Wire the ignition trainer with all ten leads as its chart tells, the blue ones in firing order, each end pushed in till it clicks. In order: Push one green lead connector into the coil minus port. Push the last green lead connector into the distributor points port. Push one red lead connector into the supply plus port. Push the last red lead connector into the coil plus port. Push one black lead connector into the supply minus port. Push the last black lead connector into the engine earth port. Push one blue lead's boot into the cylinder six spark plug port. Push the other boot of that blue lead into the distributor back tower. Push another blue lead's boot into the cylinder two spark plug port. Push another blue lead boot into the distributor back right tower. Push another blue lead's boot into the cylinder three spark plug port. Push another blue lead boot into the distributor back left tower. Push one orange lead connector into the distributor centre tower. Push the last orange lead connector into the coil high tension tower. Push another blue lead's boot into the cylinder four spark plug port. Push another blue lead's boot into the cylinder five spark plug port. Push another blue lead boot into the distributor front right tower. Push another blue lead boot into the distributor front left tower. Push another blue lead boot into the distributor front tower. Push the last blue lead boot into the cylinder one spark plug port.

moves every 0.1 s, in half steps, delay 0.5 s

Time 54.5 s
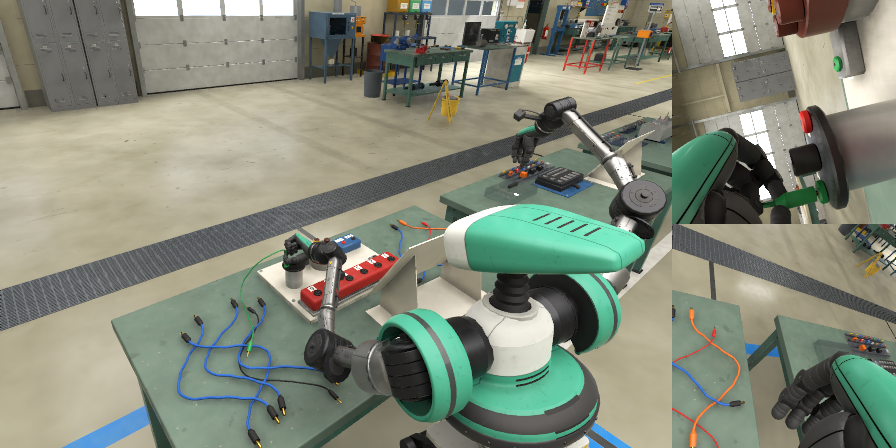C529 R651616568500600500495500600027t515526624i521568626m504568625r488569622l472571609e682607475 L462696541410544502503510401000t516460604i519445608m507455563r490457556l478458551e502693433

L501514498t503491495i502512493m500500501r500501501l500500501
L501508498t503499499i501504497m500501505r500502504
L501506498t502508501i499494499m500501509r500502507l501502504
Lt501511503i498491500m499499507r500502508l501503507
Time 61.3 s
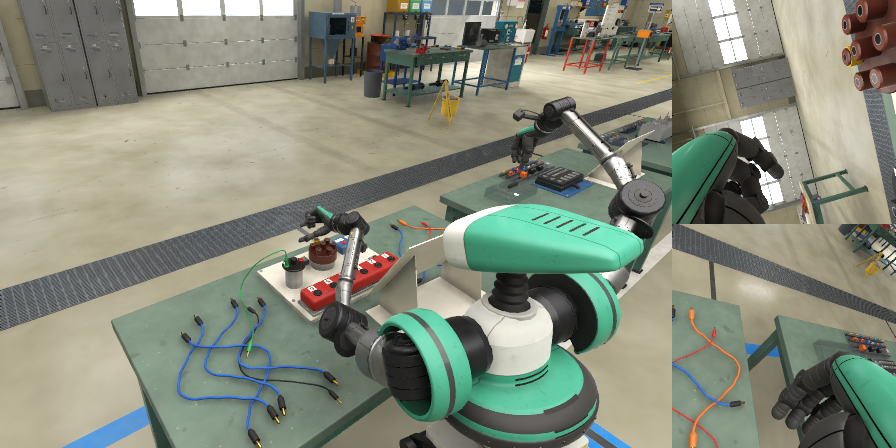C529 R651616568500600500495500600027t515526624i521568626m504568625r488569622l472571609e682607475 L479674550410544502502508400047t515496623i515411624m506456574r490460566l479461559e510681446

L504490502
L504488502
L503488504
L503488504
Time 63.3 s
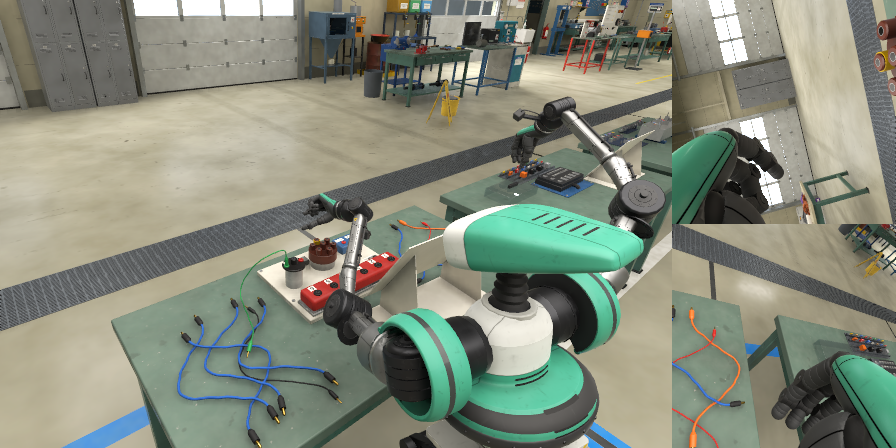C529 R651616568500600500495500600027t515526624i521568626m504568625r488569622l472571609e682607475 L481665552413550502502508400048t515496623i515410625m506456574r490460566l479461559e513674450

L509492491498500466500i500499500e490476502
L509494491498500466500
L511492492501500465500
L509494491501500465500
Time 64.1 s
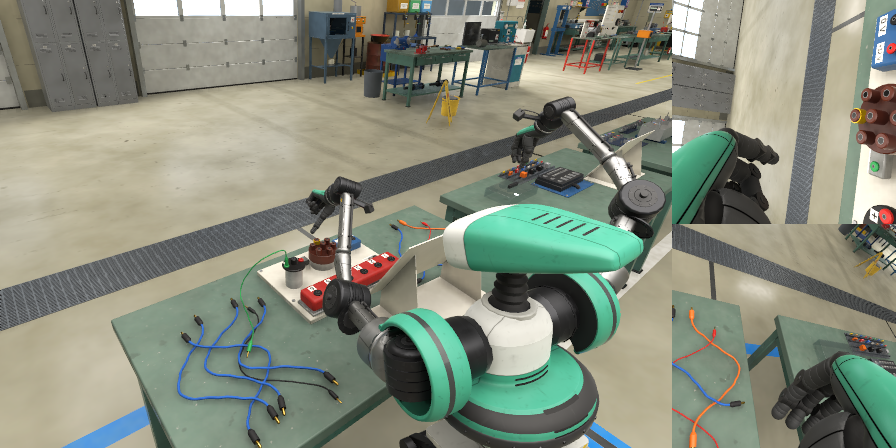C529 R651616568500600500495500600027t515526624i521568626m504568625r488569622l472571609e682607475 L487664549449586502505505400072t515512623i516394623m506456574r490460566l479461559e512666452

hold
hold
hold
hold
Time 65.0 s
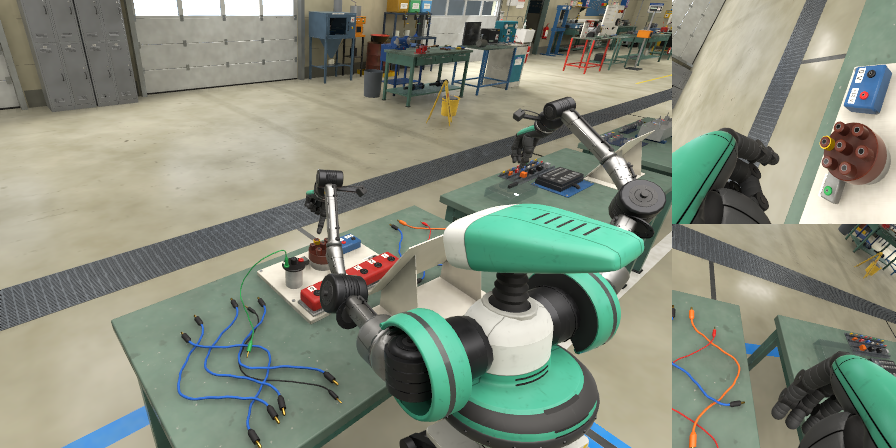C529 R651616568500600500495500600027t515526624i521568626m504568625r488569622l472571609e682607475 L491663546477597501506503400072t515512623i516394624m506456574r490460566l479461559e510662452

L503488499
L503488499
L503488499
L503488499
L503488499
L503488499
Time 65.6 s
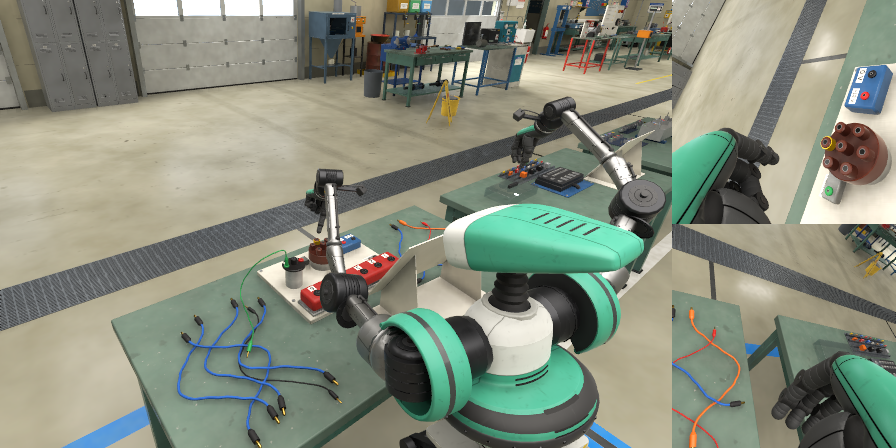C529 R651616568500600500495500600027t515526624i521568626m504568625r488569622l472571609e682607475 L491662546477597501506503400072t515512623i516394624m506456574r490460566l479461559e510661452

L503488499
L503488499
L503488499
L503488499
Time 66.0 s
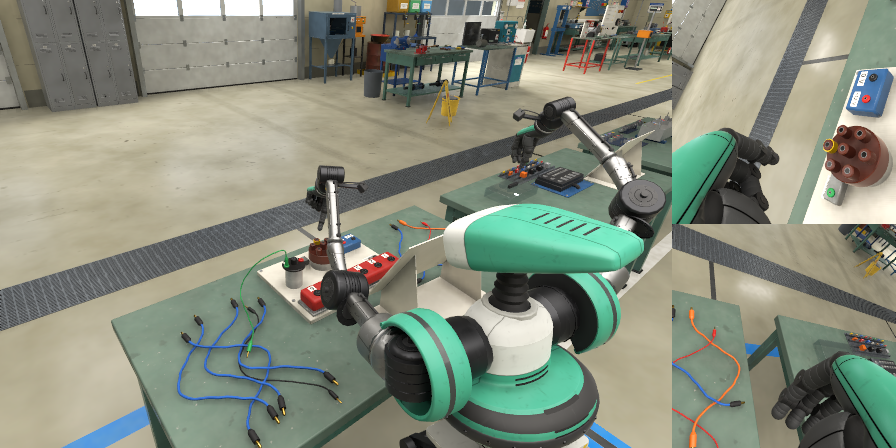C529 R651616568500600500495500600027t515526624i521568626m504568625r488569622l472571609e682607475 L491659546477597501506503400072t515512623i516394624m506456574r490460566l479461559e510660453

L503488499
L503488499
L504486500
L504486500
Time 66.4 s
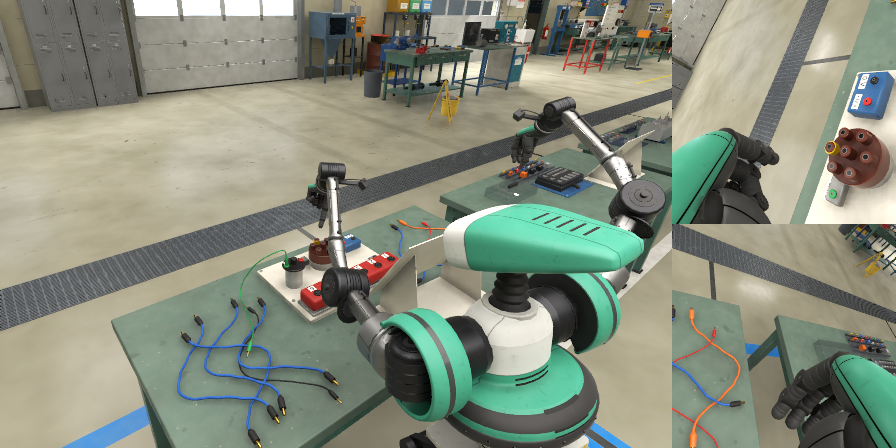C529 R651616568500600500495500600027t515526624i521568626m504568625r488569622l472571609e682607475 L492657546477597501506503400072t515512623i516394624m506456574r490460566l479461559e511658453

L503488499
L503488499e494488499
L503488499e489484499
L503488499
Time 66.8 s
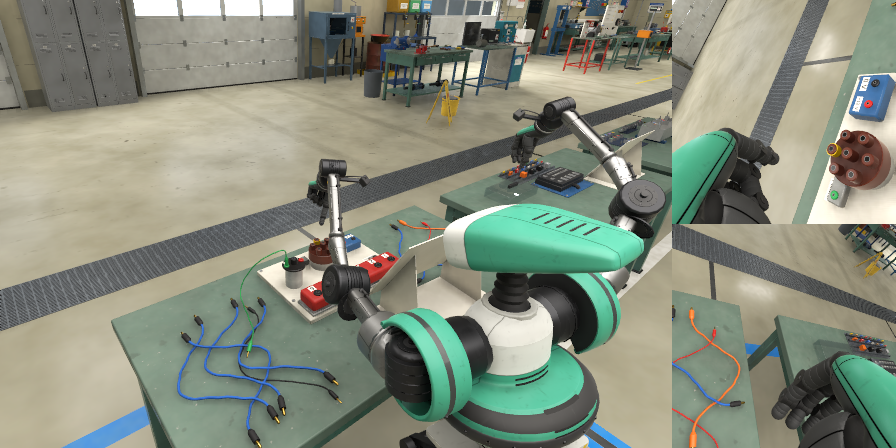C529 R651616568500600500495500600027t515526624i521568626m504568625r488569622l472571609e682607475 L493654546477597501506503400072t515512623i516394624m506456574r490460566l479461559e511656453

L503488499
L503488499
L502488501
L502488501
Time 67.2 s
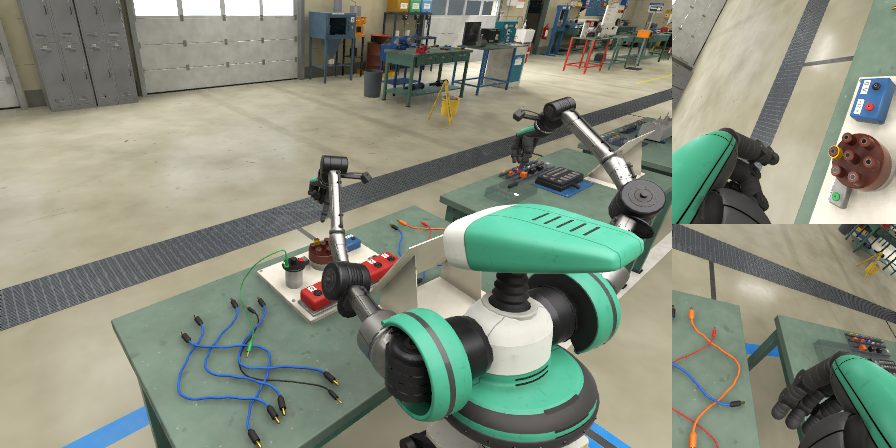C529 R651616568500600500495500600027t515526624i521568626m504568625r488569622l472571609e682607475 L493652546477597501507503400072t515512623i516394624m506456574r490460566l479461559e510653453

L503488499
L503488499
L503486499
L504486500
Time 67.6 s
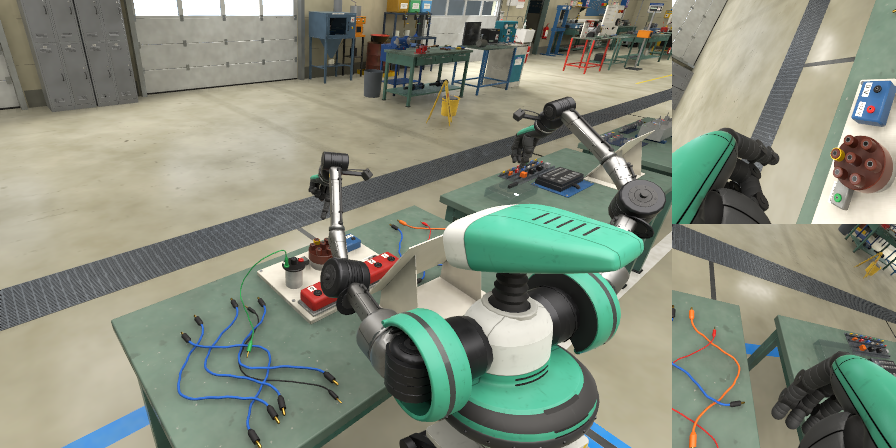C529 R651616568500600500495500600027t515526624i521568626m504568625r488569622l472571609e682607475 L494649546477597501507503400072t515512623i516394624m506456574r490460566l479461559e510651453

L504488500
L503488499
L503488499
L503488499
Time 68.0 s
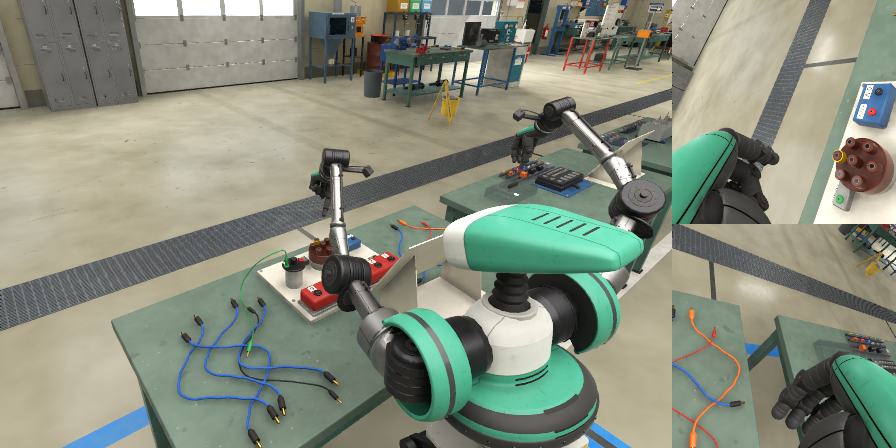C529 R651616568500600500495500600027t515526624i521568626m504568625r488569622l472571609e682607475 L494647546477597501507503400072t515512623i516394624m506456574r490460566l479461559e511649454

L503488499
L503490499
hold
hold
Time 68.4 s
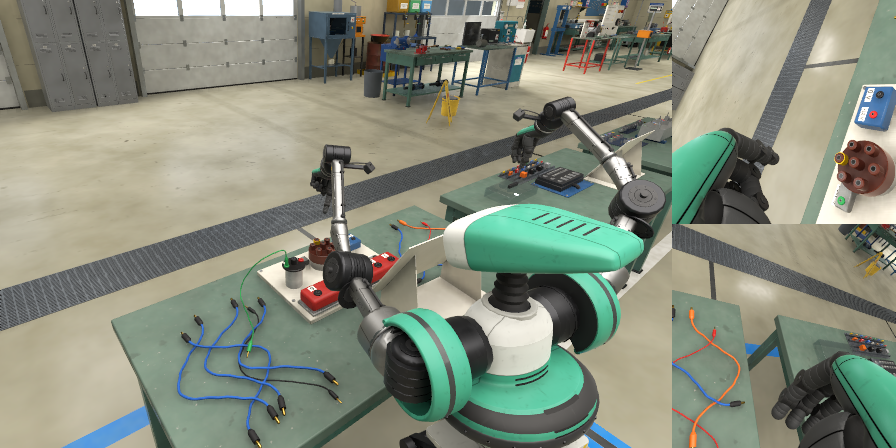C529 R651616568500600500495500600027t515526624i521568626m504568625r488569622l472571609e682607475 L495644546477597501507503400072t515512623i516394624m506456574r490460566l479461559e512647454

hold
L492494479499496497500t500495501i500505501e481510493
L485488457500490496500t500489501i500511502e461520484
L475482435501486494500t500488501i500511501e442524473
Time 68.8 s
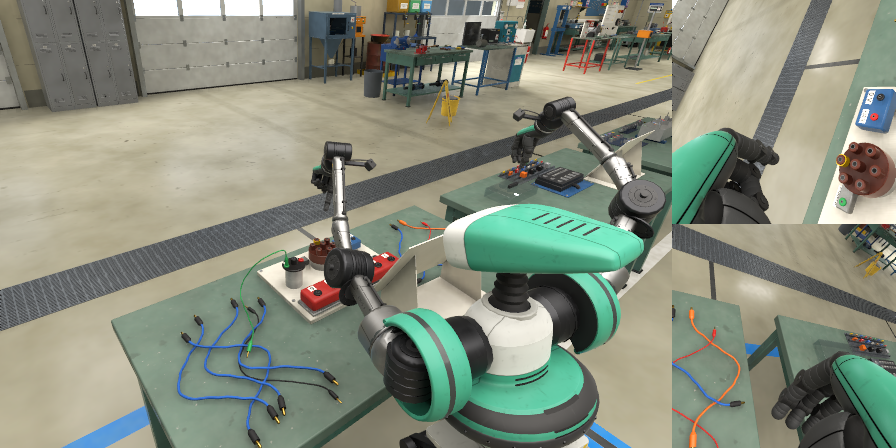C529 R651616568500600500495500600027t515526624i521568626m504568625r488569622l472571609e682607475 L495643546477597501507503400072t515512623i516394624m506456574r490460566l479461559e512645454

L471478420502484492500t500489499i500513496e430522460
L473480421501486494500t500490494i500512490e435516460
L478484434500490496500t500488486i500513484e454514467
L485488453498492495500t500489484i500511486
L491492467t501491488i501510492
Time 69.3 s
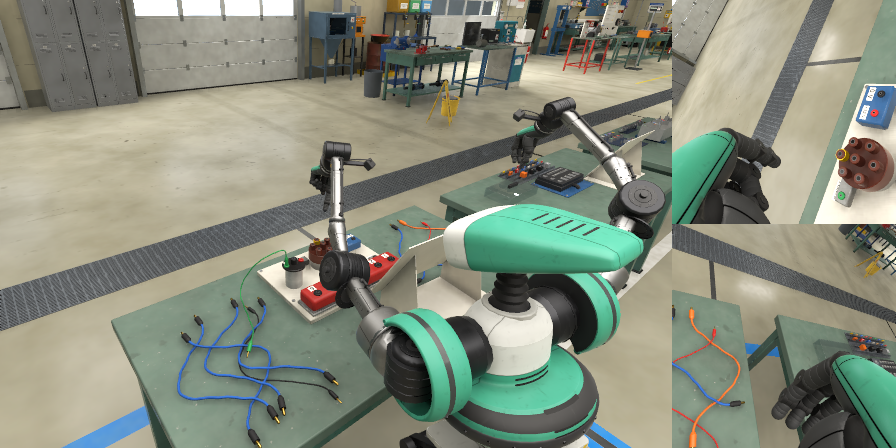C529 R651616569500600500495500600027t515526624i521568626m504568625r488569622l472571609e682607475 L494641540479598501512503401060t515504624i516402625m506456574r490460566l479461559e505649451

L495496482498498499500t501489494i501510498
Lt500497498i500500499
Lt500493498i501505498m500500498r500500498l500500499
Lt500498500i500502500m500500499r499500500l501500500
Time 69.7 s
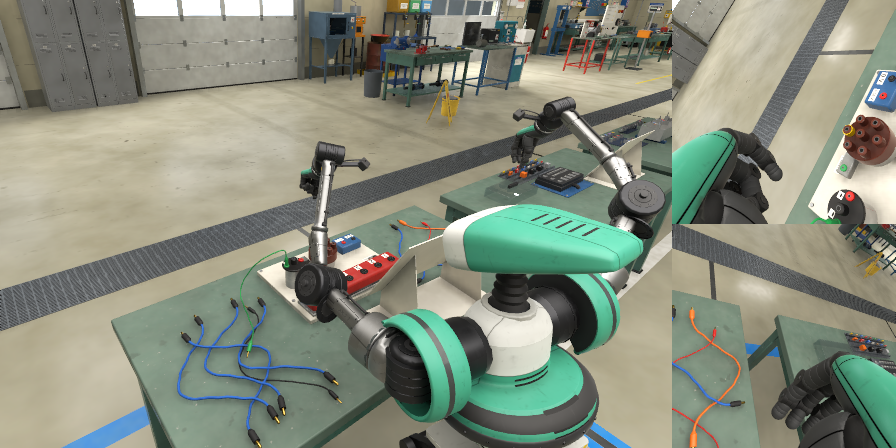C529 R651616568500600500495500600027t515526624i521568626m504568625r488569622l472571609e682607475 L488638525483599501521504402036t516489615i516420612m506456574r490460566l479461559e494652444

Lm500500501l500500501
L501500498t501499500i500501501m500500501r500500501l500500501
Lt500498499i500503499l500499500 B503498503
Lt501492498i502509497m500500497r500500497l501500498 B510494509
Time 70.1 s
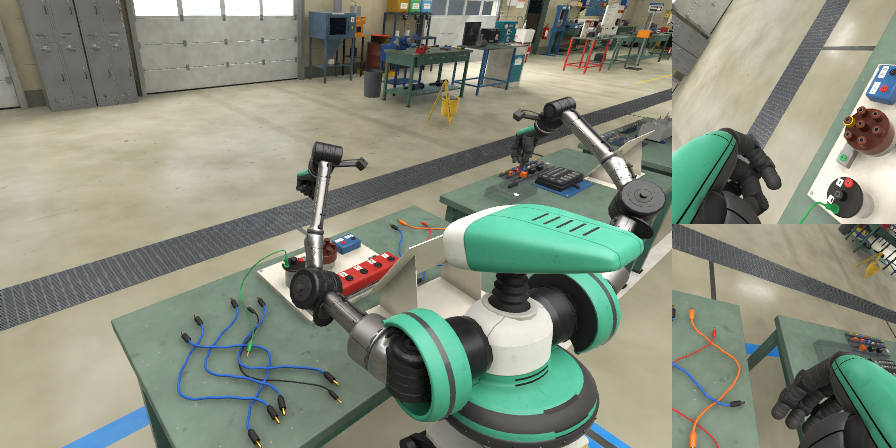C529 R651616568500600500495500600027t515526624i521568626m504568625r488569622l472571609e682607475 L488637522484599499522503403023t516480607i517428607m506456574r490460566l479461559e493653443

Lt500499500i500501500m501500500r500501500l501500500 B517489516
Li499497501m500500501r500500501 B523486522
Li499495502l500500501 B529483526
B533480530
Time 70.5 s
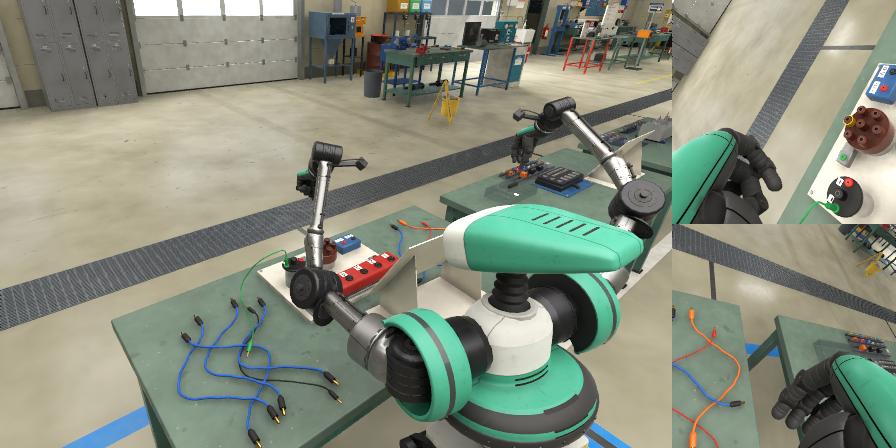C529 R651616568500600500495500600027t515526624i521568626m504568625r488569622l472571609e681607475 L488637522484599499522503403018t517476606i517431608m506457574r490460566l479461560e493653443

B535478533
B536479533
B535480532
B531481529
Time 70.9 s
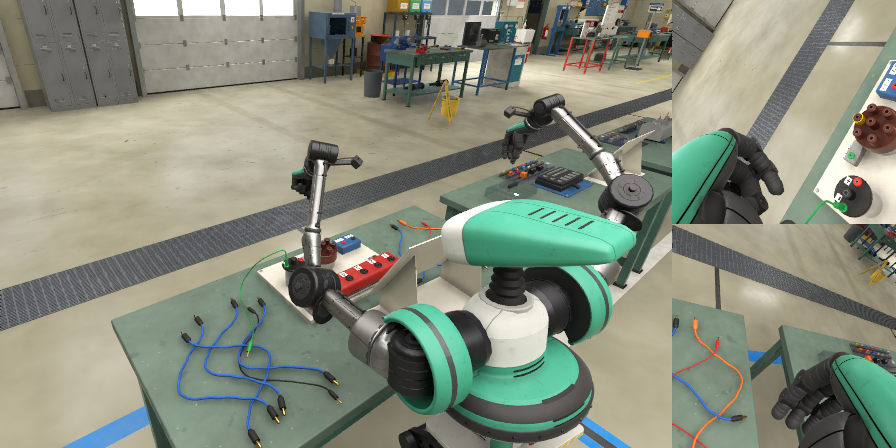C529 R644616578500600500490500600027t515526624i521568626m504568625r488569622l472571609e679607486 L483637524484599499527503404014t517474606i517434607m507457574r490460566l479461559e492653446

B527483525
B521487520
B514491514
B507496506
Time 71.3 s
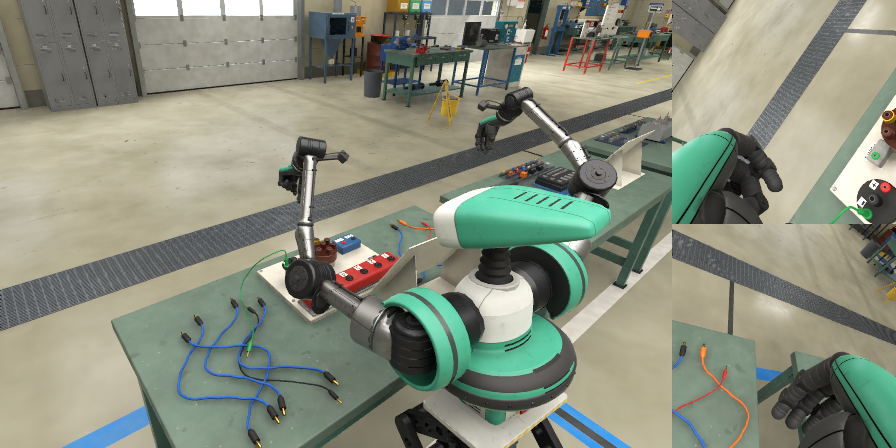C529 R626616602500600500480500598027t515526624i521568626m504568625r488569622l472571609e669607516 L472637532484599497537503407016t517475606i517432608m506457574r490460566l479461560e488653455

hold
hold
hold
hold
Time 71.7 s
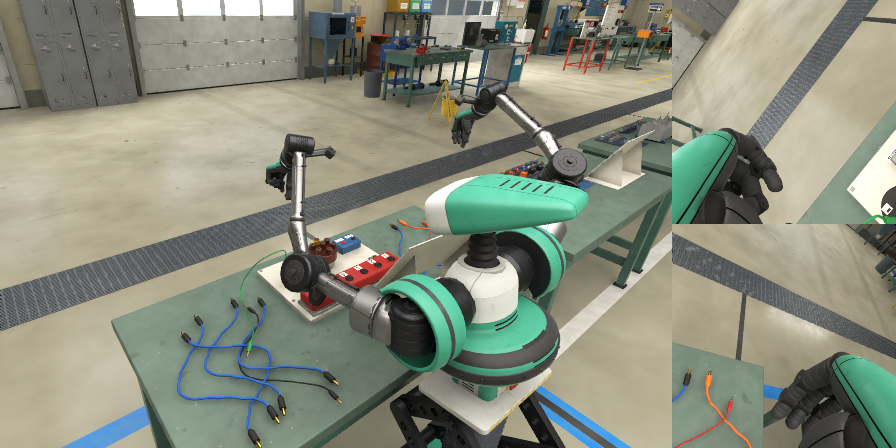C529 R612617616500600500473501596027t515526624i521568626m504568625r488569622l472571609e663607532 L463637536485599496543503410016t517475606i517432608m506457574r490460566l479461560e486653459

hold
hold
hold
L499498497507496508500t500499501i500502500
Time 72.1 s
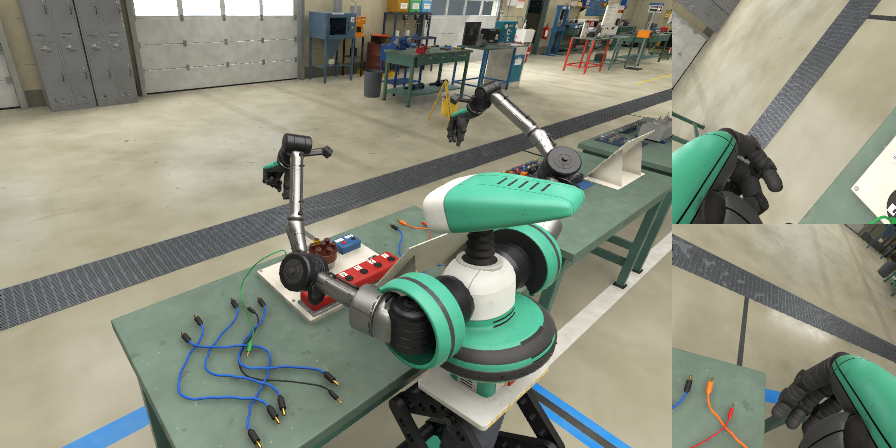C529 R611616616500600500473500596027t515526624i521568626m504568625r488569622l472571609e662607532 L463637535485599496543503410016t517475606i517432608m506457574r490460566l479461560e486653460

L498498499516492518500t500499500i500502499r500500499
L495496502522488528500t501494498i501506497m500500498r500500498l500500498
L489494506528488535500t500499500i500501500m500500499r500500499l500500499
L484494506530490540500t501495499i501505499m500500498r500500499l500500499
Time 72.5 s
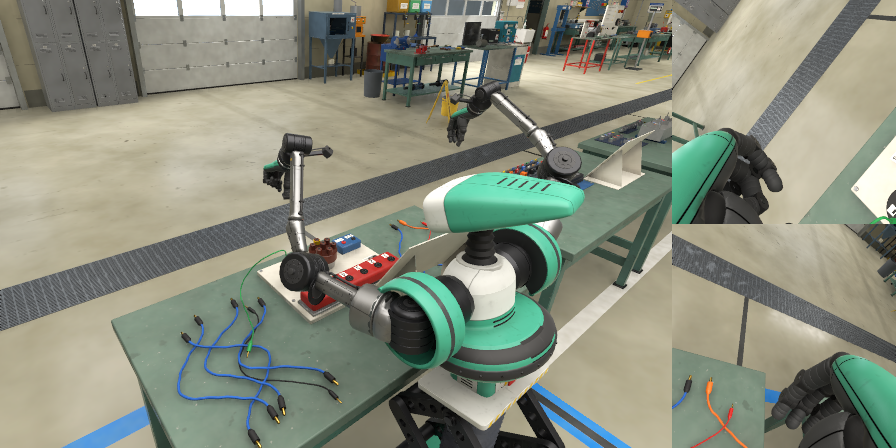C529 R611616617500600500473500596027t515526624i521568626m504568625r488569622l472571609e662607532 L463637536485599496543503410016t517475606i517432608m506457574r490460566l479461560e486653460

L481494507531492543500t500501501i500499501m500500501r500500501l500500501
L483496508528496544500t500498499i500503499
L483500508525502545500t499502501i499498501
L481504507524506547500t500501501
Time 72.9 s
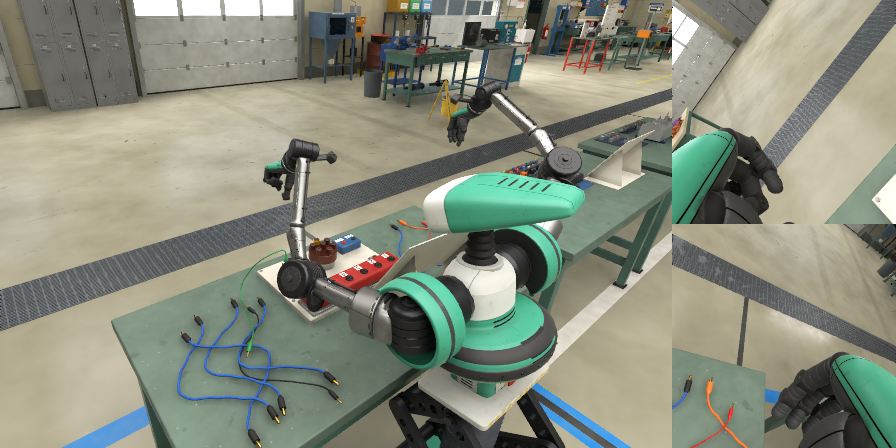C529 R611616617500600500473500596027t515526624i521568626m504568625r488569622l472571609e662607532 L461636536469595507547521414011t517472605i518435606m506457573r490460565l479461559e483660456

L481506507522510548500
L483510503517514548500
L484514501515518549500e488532428
L485518499511522547500e487524423
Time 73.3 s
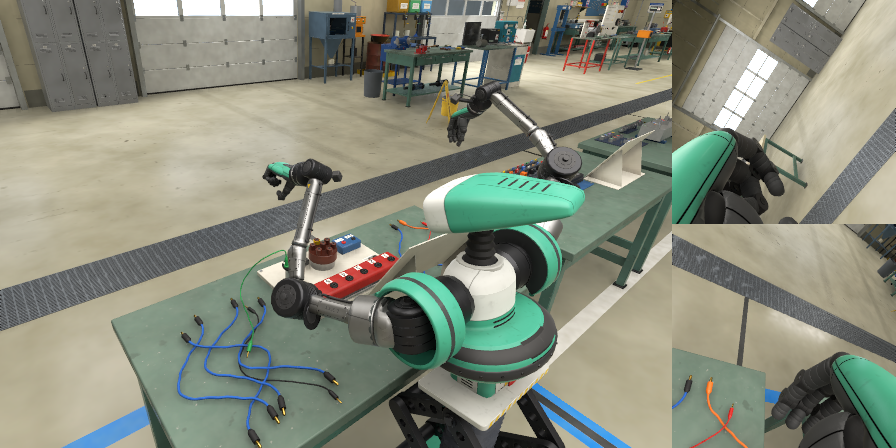C529 R611616617500600500473500596027t515526624i521568626m504568625r488569622l472571609e662607532 L457635539441577524538552424009t518470606i518437607m506457574r490460566l478461559e480670447

L486522498506524547500e491520425
L488526497503528546500e494512429
L492528494497530543500
L492530489492532540500
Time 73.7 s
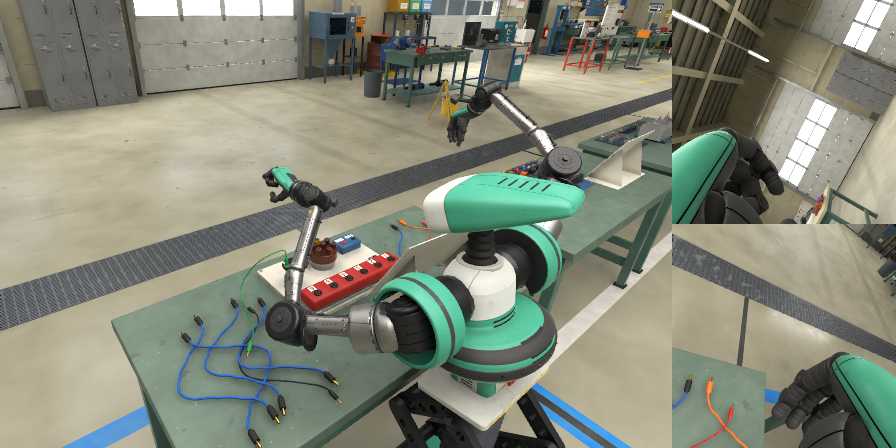C529 R611616617500600500473500596027t515526624i521568626m504568625r488569622l472571609e662607532 L453635541422548540509571431011t518472607i517435608m506457574r490460566l478461559e478679434

L493532488488534539500
L495534487483536536500
L496534485480536533500
L497534483476536528500
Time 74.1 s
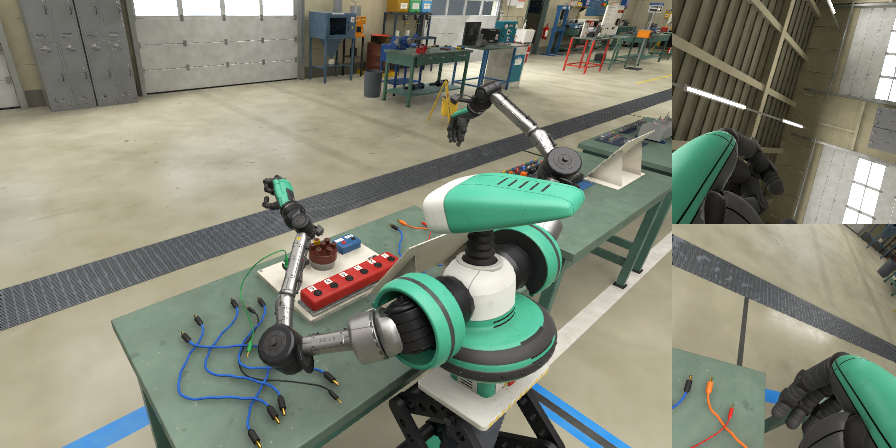C529 R611616617500600500473500596027t515526624i521568626m504568625r488569622l472571609e662607532 L450640541420519556471570435011t518472607i517435608m506457574r490460566l478461559e476681418

L499536479472536527500
L495536473469536523500
L496538471465534519500
L495538469461532517500
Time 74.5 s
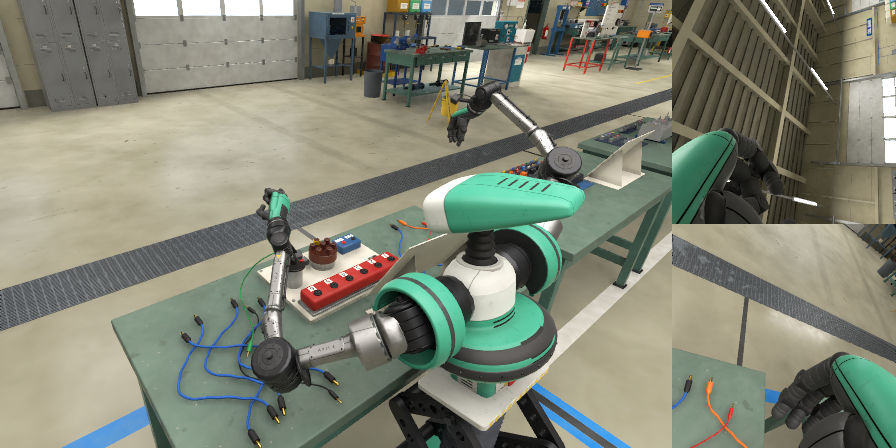C529 R611616617500600500473500596027t515526624i521568626m504568625r488569622l472571609e662607532 L450647539433505574438551440011t518472607i517435608m506457574r490460566l478461559e474674406

L496538467459532516500
L497540465456530513500
L497540463455526510500
L498540462455524507500
